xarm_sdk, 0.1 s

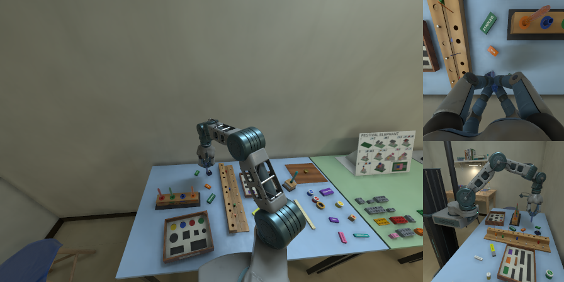R 626 140 923, 1 0 -100, 71 71 0, 7, tips 0 -11 157, 14 0 157, 0 15 158, -12 0 157. Base. Camera 26 156 1569, 79 -6 -61, -8 -100 0
arm.set_servo_cartesian([625.9, 140.4, 923.2, 179.8, 0.3, 135.1])
arm.set_gripper_position(36)
arm.move_thumb(0.0, -11.3, 156.7)
arm.move_index(13.6, 0.0, 157.4)
arm.move_middle(0.0, 14.6, 157.6)
arm.move_ring(-12.1, 0.0, 156.7)
base.move(0.0, 0.0, 0.0)

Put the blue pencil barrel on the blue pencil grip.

arm.set_servo_cartesian([588.0, 182.5, 926.1, 180.0, 0.0, 135.1])
arm.set_gripper_position(0)
arm.move_thumb(0.0, 1.7, 149.7)
arm.move_index(-9.4, 1.0, 143.5)
arm.move_middle(1.0, -8.4, 143.6)
arm.move_ring(8.0, 1.0, 144.7)
base.move(0.1, 0.0, 0.0)
